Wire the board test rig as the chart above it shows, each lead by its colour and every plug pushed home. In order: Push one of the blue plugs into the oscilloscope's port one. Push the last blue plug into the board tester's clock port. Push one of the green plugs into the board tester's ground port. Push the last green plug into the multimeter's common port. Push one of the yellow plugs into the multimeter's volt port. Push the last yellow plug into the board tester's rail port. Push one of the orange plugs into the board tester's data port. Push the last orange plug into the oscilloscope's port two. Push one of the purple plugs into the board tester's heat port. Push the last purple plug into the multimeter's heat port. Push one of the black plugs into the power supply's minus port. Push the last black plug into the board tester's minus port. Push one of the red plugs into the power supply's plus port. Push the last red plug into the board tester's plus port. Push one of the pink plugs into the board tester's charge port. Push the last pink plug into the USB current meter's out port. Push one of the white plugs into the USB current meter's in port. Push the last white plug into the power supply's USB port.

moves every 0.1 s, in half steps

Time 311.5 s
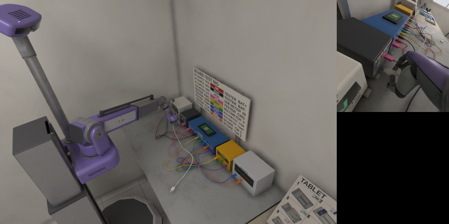C535 R487768589522595522544511411000t517535605i519560605m507533570r492529564l483531557e448711580

R518500513502516496500
R519500511501508498500
R517498506
R513498504
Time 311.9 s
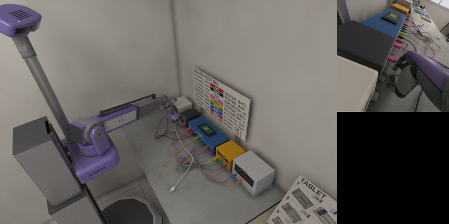C535 R491769591525594521537510408000t517535605i519561605m507533570r492529564l483531557e452712584

hold
hold
Rt504520484
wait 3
R504498500
R506498501
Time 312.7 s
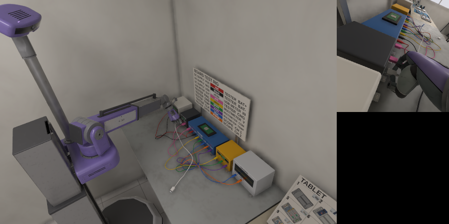C535 R491769591526594521537510408000t516535604i519561605m507533570r492529564l483531557e453712585

R508498502
hold
hold
hold
R505498503500502500500
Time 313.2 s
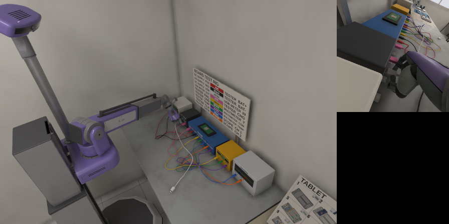C535 R492769591526594521537510408000t515535604i519561605m507533570r492529564l483531557e453712585

R507498503500504500500
R511498505500506500500
R513498504500506500500
R513500504500506500500
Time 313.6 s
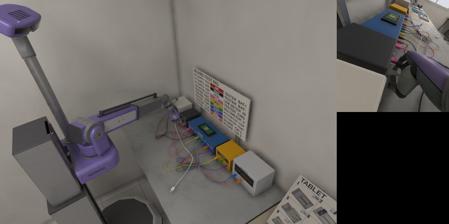C535 R493768592527594520533510406000t514536604i519561605m507533570r492529564l483531557e454712586

R515500505500506500500
R517500506500506500500t507519484
R515500505500508500500
R513498504
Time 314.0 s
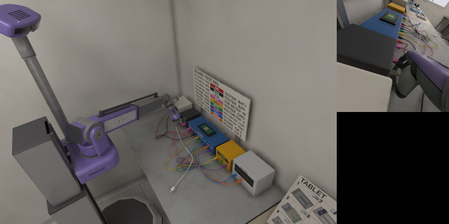C535 R494768592528594518529510405000t514536604i518561605m507533570r492529564l483531557e456712588

Rt506518487i505478483
hold
hold
R508500502t504510494i503488493r500500499
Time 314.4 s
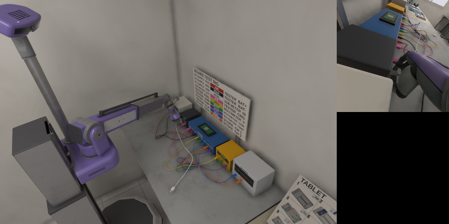C535 R494768592528594518528510405000t513536604i518561605m507533570r492529564l483531557e456712588

R504500500t501500500i500500501r500499500
R501500498i499501500r499500500
R499500497t500499500i498501500r500500499
Ri499501500r500501500
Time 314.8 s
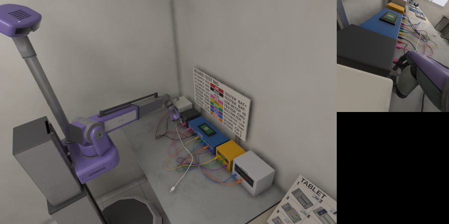C535 R494769592528594518528510405000t513535604i518563606m507533570r492528565l483531557e456712588

Rt501498500i500501500
R499498497t501494501i500504500m500500501l500500501
Rt503494501m500501508r499501504l499501504
Rt503496499m500502509r499501506l499500506
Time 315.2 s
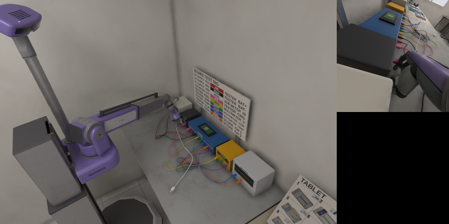C535 R494769592528594518528510405006t515529605i518567606m507533574r492529567l482532559e456712588

Rt503499499i500500499m500502509l500500510
R499494497t502501499m500502508l500500506
R495474497m500502507r500501503l500501504
R490454493502498501500m500501505r500501503l500501502
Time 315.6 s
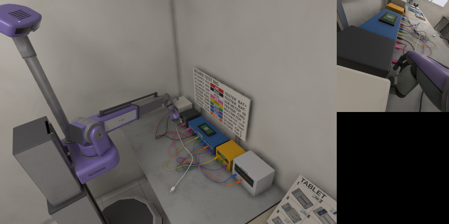C535 R493766592528594518528510405007t517529604i518567605m507536584r492531573l482532566e455711588

R488444474500486500500m500501503r500501503l500501502
R488448452500470500500r500501503l500501502
R490466424498450499500l500501502
R491484407498436499500r500500502l500500504
